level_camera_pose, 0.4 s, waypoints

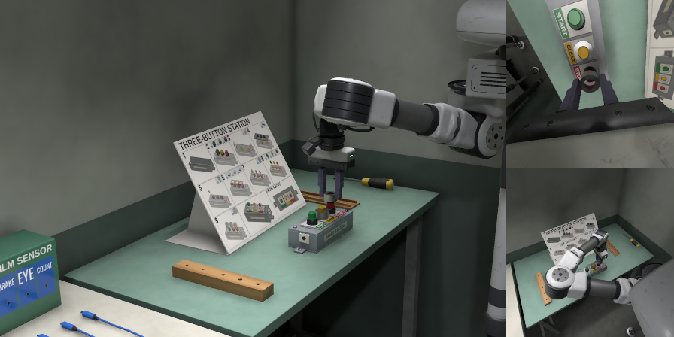R 191 568 1730, 0 100 0, -83 0 56, 34. Camera 675, 0 28 96, 100 1 0
R548642683500600500417500556034

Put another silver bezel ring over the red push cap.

R548644683500600500417500556015
